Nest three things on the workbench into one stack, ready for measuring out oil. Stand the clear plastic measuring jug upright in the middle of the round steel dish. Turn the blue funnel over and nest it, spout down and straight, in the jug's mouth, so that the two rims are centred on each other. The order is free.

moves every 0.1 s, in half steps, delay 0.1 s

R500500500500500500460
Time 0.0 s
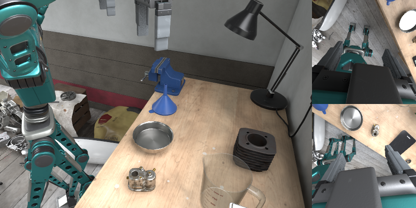C535 R498544376500600500542500409094e438518344 L457548462500600500542500409094e403510509

R513514493500504498460 L514510503
R533536483498510494460 L535524509500502496460
R552560476497516492500 L553544510501506492460
R564572471497518490500 L561558505503510488467
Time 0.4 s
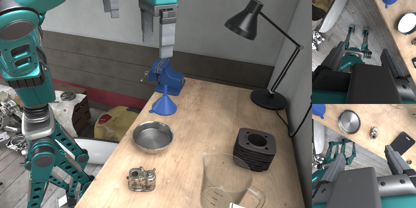C535 R504551373503600499535498406094e440521343 L464553463503600500540499408076e407513509

R570576466497520490500 L560570497505514482500e522518502
R572578466497522488500 L557578489504518478500e518516503
R569580464497522488460 L557582483504518476500e520518502
R571580464497522488500 L557582483504518474500e522520500
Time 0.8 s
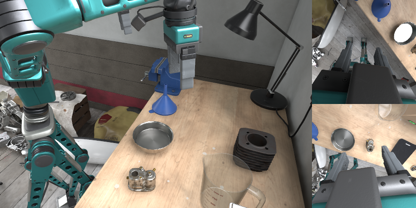C535 R520569365511599495519493402070e447526341 L477570461519598502528497404052e412517510

R573580464497522486500 L557582483504520474500e522522498
R572580466495522486500 L557582481502520474500e524524494
R570578466495522488500 L555580482502518474500
R571578464497522488500 L555580484504518476500
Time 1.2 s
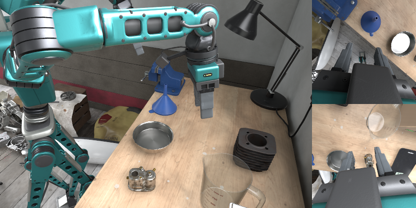C535 R536586358518598490502489401048e455532344 L489588458538593501513496401052e418523508

R570578466497520488500 L557580483504518476500
R564576469497518488500 L557580481504518474500e528530474
R550566476497514490500 L553576484504518476500e528532474
R533552485499510492500 L549572484502516480500e537554491
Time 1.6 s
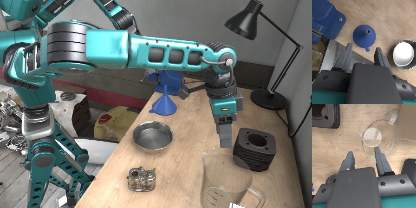C535 R549603351523596485487488402048e464539348 L501606454554584498498498400052e424530504

R520532494500506496500 L543558489501512484500e537562505
L532544493501506488500e526550502
R502500500 L520524496501502492500
hold
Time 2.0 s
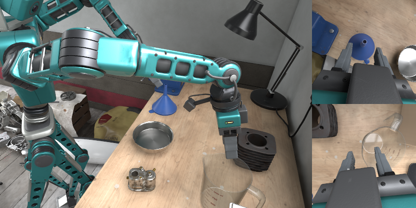C535 R551607350524596484485488402048e466541349 L508616452561579495492500400052e430541504

L502500500500500500500
hold
R498500500500500500492 L500500500500500500492
R498508500 L506508500
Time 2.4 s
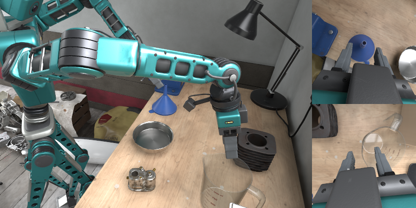C535 R551607350524596484485488402048e466541349 L509616452561579495492500400052e430541504

R500518500 L516522499e514534505
R500530500 L524532498e518548505
R500536500500500500492 L530536500500500500494e518550497
R498536500 L528534496e516552497
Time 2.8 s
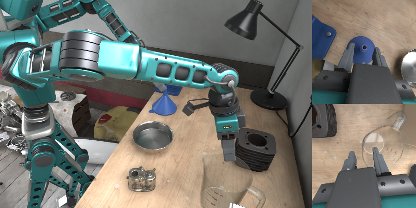C535 R551613350525596484485488402032e467543349 L514622452561579495492500400038e434550504

R498536500500500500492 L524530496500500500492e514546495
R500530500 L518524499
R500520500500500500492 L512516499500500500492
R500510500 L506510500
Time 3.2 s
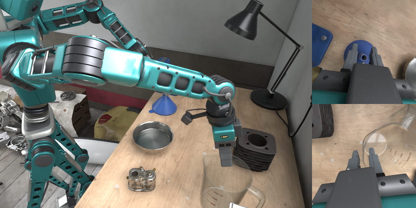C535 R551619350525596484485488402016e468545349 L518627451561579495492500400023e436557502

R500504500500500500493 L502502500500500500492
L500500500
R500500500500500500497 L500500500500500500492
hold
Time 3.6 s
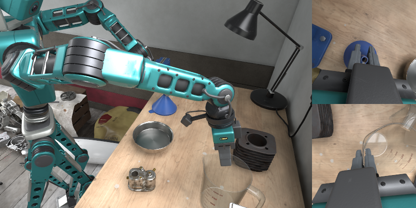C535 R551620350525596484485488402008e468545349 L518628451561579495492500400018e436558502

R500484500500500500497 L500484500500500500492
R500460500500500500497 L500460500
R500436502500500500497 L500436500
R498422504 L498422502498500500500e489458507
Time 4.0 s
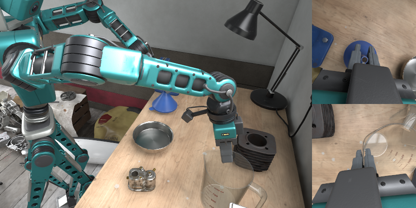C535 R551614350524596484485488402008e467544349 L518622451561579495492500400018e435556503

R489428513 L502422502492496499500
R478442526500496500500 L506428502486492499500
R463462545498494500500 L510442503474488500500
R449478562498492500500e465462491 L515454507462482499500
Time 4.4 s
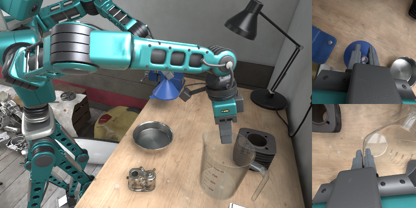C535 R546600356525596485487488402008e462537347 L519604451561578489497489401018e433548507

R440490575500492500500e465464491 L517464507456480500500
R434496579500492500500e469470492 L517466507452478500500
R432500580500490500500e474472498 L519466507450476500500
R432500582500490500500 L521468506450476500500
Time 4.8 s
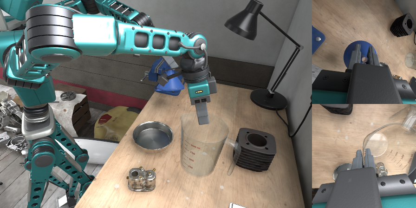C535 R532598373526596487494488401008e455529346 L523596453565571473513454412018e431550515

R432500582500490502500 L521466508450476498500
R432500582500490502500 L519466509450478498500e494512529
R432500584500490500500 L519466509450478500500e492512527
R432500584500490500500e501488514 L521464510450476500500e494510523
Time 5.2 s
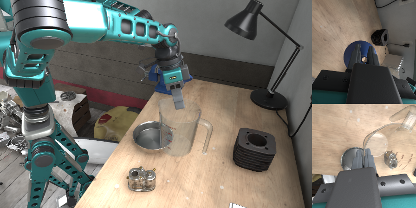C535 R517599391527595488501488401008e451523349 L527589455571558460526425439018e430553521

R436502579500490502500e509498511 L519466511452478500500e493508519
R440506573500490502500e515502513 L519468509456480500500
R449512562500492500500e519506515 L515474507462482499500
R462520547500494500500e523512512 L511480507472486500500
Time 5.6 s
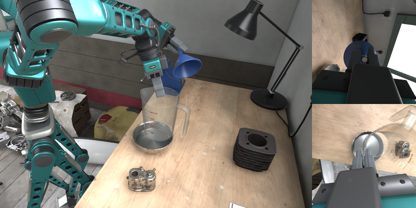C535 R505599405528596490507488401008e453523351 L531582457578544455533411469018e429554524

R478526526e521514508 L506490506484492499500
R491526511 L504496502
R498518504
hold
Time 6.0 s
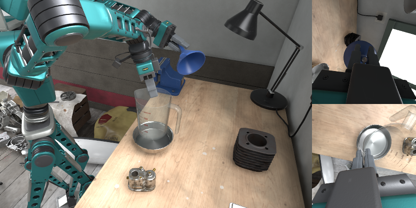C535 R501605410528596491509488401008e457525353 L532581458580539455533408480018e428555525

R500500500
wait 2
R500508498
R500522498
R500532500
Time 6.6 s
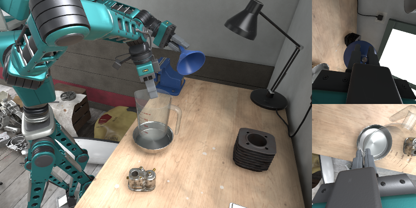C535 R501607410528596491509488401008e458526353 L532581458580539455534408480018e428555525

R502536500
R500532500
R500524500
R500516500
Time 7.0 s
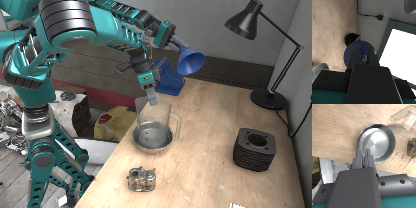C535 R501614410528596491509488401008e461528355 L532581458580539455534408480018e428555525

R500512500
hold
hold
R500500498500500500526
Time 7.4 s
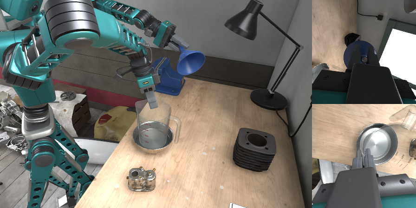C535 R501616410528596491509488401008e462528356 L532581458580539455534408480018e428555525

hold
hold
hold
hold
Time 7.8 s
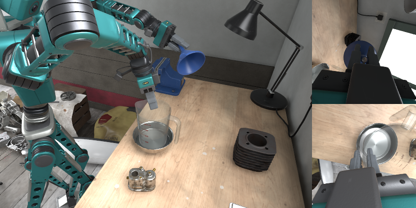C535 R501616410528596491509488401026e461528355 L532581458580539455534408480018e428555525

hold
hold
R500486500
R500460500500500500497
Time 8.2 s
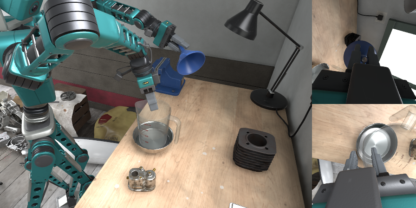C535 R501616410528596491509488401034e461528355 L532581458580539455534408480018e428555525

R502436504504500498500
R507422507507498493500
R515416513515494487500
R526412520524490480500
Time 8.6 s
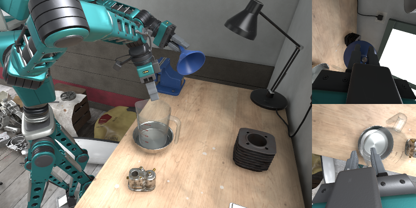C535 R502602411531595495510492401031e454526349 L532581458580539455533408480018e428555525

R532408526532486473500
R536406529538484469500
R539408531540486469500
R539414531538486469500
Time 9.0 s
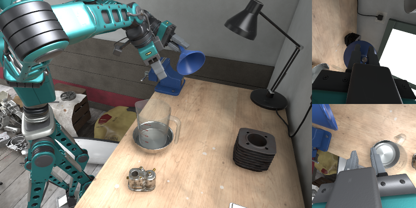C535 R508584416547586519520511403031e449530340 L532581458580539455533408480018e428555525

R538430529532486473500
R536454527524490480500
R530482524515494489500
R522500518507498493500
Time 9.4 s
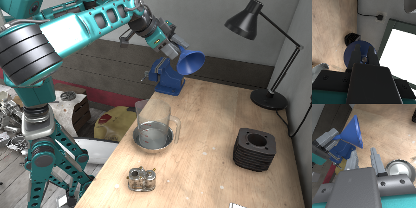C535 R517568423559567545533530411031e449536335 L532581458580539455534408480018e428555525

R511508511
hold
hold
R502502500
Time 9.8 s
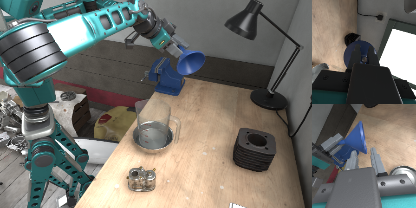C535 R519569425560565546534531411031e450536336 L532581458580539455534408480018e428555525

R510510505
R519520513
R523524516502500500500
R521524516502498500469
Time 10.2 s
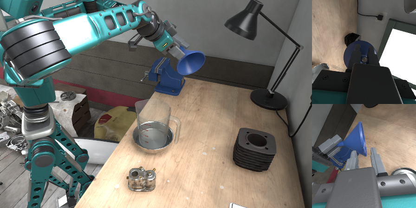C535 R523573428560565546534532411031e452535339 L532581458580539455534408480018e428555525

R517518513
R513512509500500500500
hold
hold
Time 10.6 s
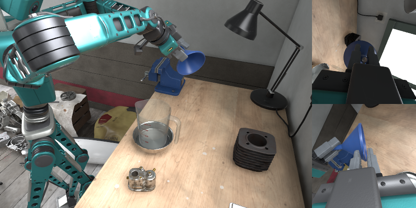C535 R526576430560565547534532412009e454534342 L532581458580539455534408480018e428555525

hold
hold
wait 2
L500500500500500500524
hold
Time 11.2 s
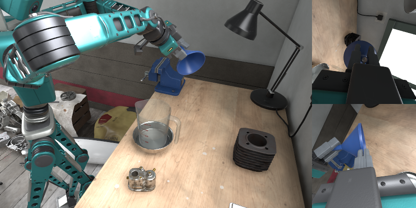C535 R526575430560565547534532412002e454534341 L532581458580539455533408480018e428555525

hold
hold
hold
hold
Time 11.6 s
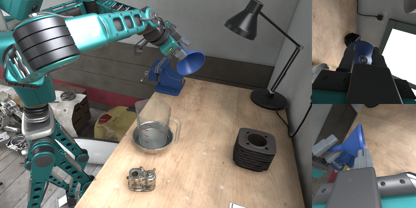C535 R525575430560565547534532412002e454534341 L532581458580539455533408480042e428555525

L489494507
L467484519
L448472530500500500528
L437468537
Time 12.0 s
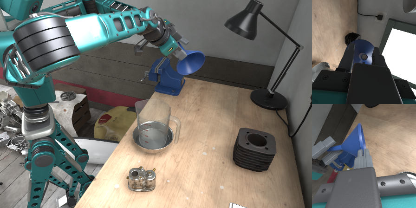C535 R526576430560565547534532412002e454534341 L527578460580539455533408480042e424552532

R500500498500500498500 L431466540
R498500496498498494500 L433466537e446476554
R495496490497492486500 L442472533e451480544
R492494481494486476500 L456480524e462486531
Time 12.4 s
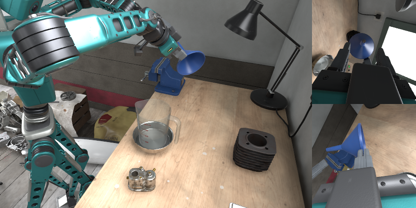C535 R525575429561564547536531412002e454534341 L515572468580539455533408480066e415549541

R489494469491480467500 L475488512
R487492463489474459500 L490496505
R485490461486472455500
R485490461486472455500
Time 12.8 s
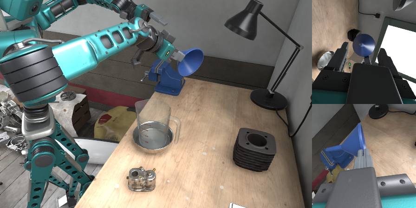C535 R523574422568549554557511419002e448552327 L508569471580539455534408480070e410547546

R483490463488472453500
R481492463488472453500e479692490
R481492463486472453500
R481492459486474453500
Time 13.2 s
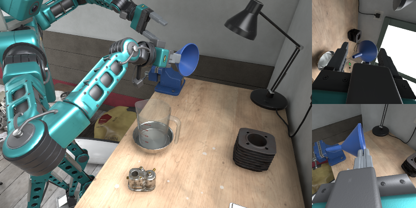C535 R519572414569530566572481433002e442590323 L508569471580539455534408480070e410547546

R479490462488474453500
R481492461486472453500
R481492461486472453500
R479492462486472453500
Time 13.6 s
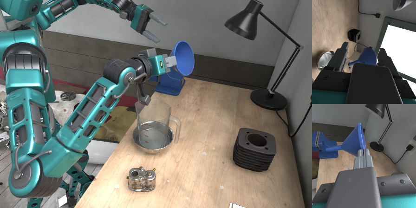C535 R514570405562513577571450452002e433609327 L508569471580539455534408480070e410547546

R477492464486472451500
R475492464486472451500
R475494462486472453500
R475494462486472453500
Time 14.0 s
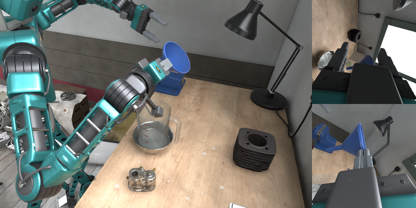C535 R509568397547501589557423472002e433619334 L508569471580539455534408480070e410547546

R475496462486472451500
R475496462486472453500
R477498462486472453500
R477500462486472455500
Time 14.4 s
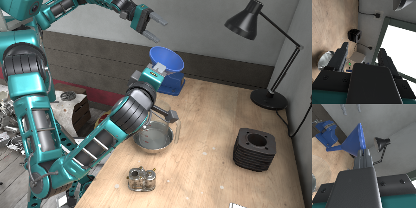C535 R503567388526497597529405489002e438620338 L508569471580539455534408480070e410547546

R479508468489476461500
R482518473491482469500
R489526483494488478500
R495526492497494490500
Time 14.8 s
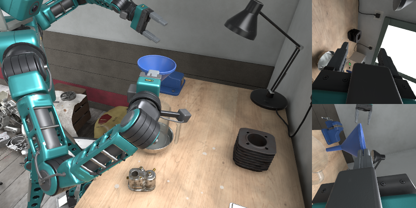C535 R499570381509500600503400499002e441619339 L508569471580539455534408480070e410547546

R498520498
R500510500500500500500e492502497
hold
hold
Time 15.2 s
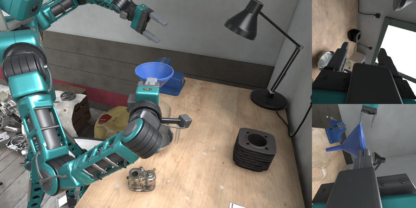C535 R499573381507500600500400500002e440620339 L508569471580539455534408480070e410547546

R500524500
R500552500
R500572500
R500580500
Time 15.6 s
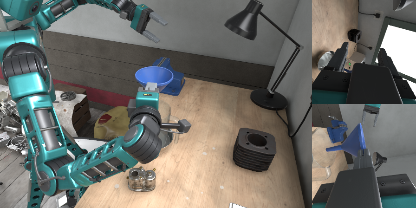C535 R499581381508500600500400500002e436625342 L508569471580539455534408480070e410547546

R498580500e469528518
R498574502e473522514
R500564502e479518514
R500552500e485514511 L500500500
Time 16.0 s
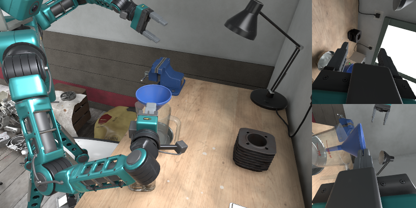C535 R499598381507500600500400500002e431631346 L508569471580539455534408480070e410547546

R500538500
R500528500
R500518500
R500510500
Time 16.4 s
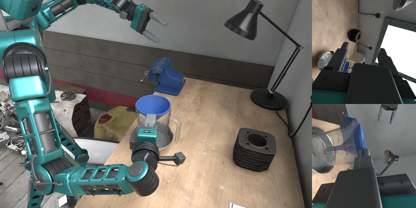C535 R499606381508500600500400500002e429632347 L508569471580539455534408480070e410547546

hold
hold
R500500500502500500500
hold
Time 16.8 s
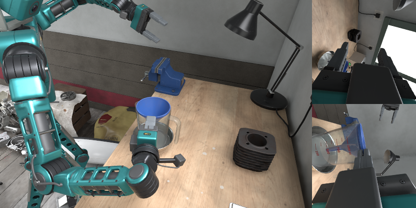C535 R499606381507500600500400500002e429632348 L508569471580539455534408480070e410547546

R500500500500500500522
hold
hold
hold
